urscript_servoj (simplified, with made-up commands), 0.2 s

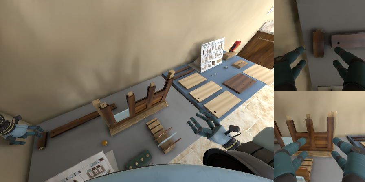R joints -44 120 -57 131 -102 -95 -107, 271 -339 1020, 89 44 -10, 44 -90 -7, 60, tips 19 -38 131, 19 38 131, -19 38 131, -19 -38 131. L joints 54 83 -84 71 97 -61 91, 369 598 855, -1 -1 -100, 27 -96 1, 69, tips 19 43 131, 19 -42 131, -19 -42 131, -19 43 131. Torso joints 768. Base. Camera 128 -11 1463, 63 -10 -77, -16 -99 0
right: servoj([-0.7702, 2.0971, -0.9910, 2.2781, -1.7838, -1.6543, -1.8682])
right: rq_move(118)
right: set_thumb([0.019, -0.038, 0.131])
right: set_index([0.019, 0.038, 0.131])
right: set_middle([-0.019, 0.038, 0.131])
right: set_ring([-0.019, -0.038, 0.131])
left: servoj([0.9435, 1.4559, -1.4701, 1.2339, 1.6936, -1.0660, 1.5894])
left: rq_move(98)
left: set_thumb([0.019, 0.043, 0.131])
left: set_index([0.019, -0.042, 0.131])
left: set_middle([-0.019, -0.042, 0.131])
left: set_ring([-0.019, 0.043, 0.131])
set_torso([0.768])
set_base([0.000, 0.000, 0.0000])

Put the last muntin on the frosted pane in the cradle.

right: rq_move(117)
right: set_thumb([0.019, -0.039, 0.131])
right: set_middle([-0.019, 0.039, 0.131])
right: set_ring([-0.019, -0.039, 0.131])
left: servoj([0.9193, 1.4348, -1.4799, 1.2020, 1.7027, -1.0212, 1.5854])
left: rq_move(97)
left: set_index([0.019, -0.043, 0.131])
set_base([0.000, 0.000, -0.0001])
